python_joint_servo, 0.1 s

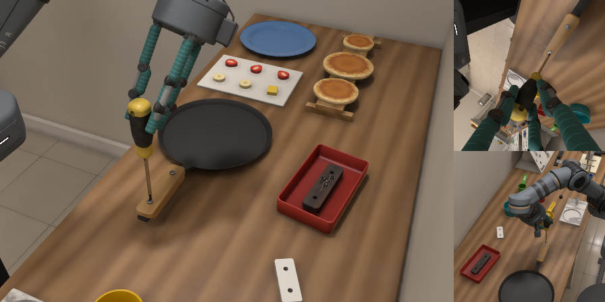R joints 3 -56 36 69 -66 140 18, 423 172 222, -17 -56 -81, 27 76 -59, 39. Torso joints 779. Camera 758 -301 647, -30 70 -65, 91 41 1
arm.servo_j([0.051, -0.985, 0.630, 1.207, -1.153, 2.443, 0.313])
arm.gripper.move(0.039)
torso.move(0.779)

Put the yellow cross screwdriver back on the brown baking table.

arm.servo_j([0.068, -0.986, 0.547, 1.228, -1.141, 2.456, 0.268])
arm.gripper.move(0.030)
